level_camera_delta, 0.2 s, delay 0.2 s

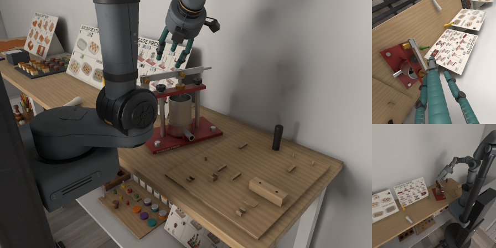R -50 241 909, -29 76 58, -67 -59 45, 58. Base. Camera 546, 0 47 88, 100 0 0

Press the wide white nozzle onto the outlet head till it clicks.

R418514545507448459501 B500500500
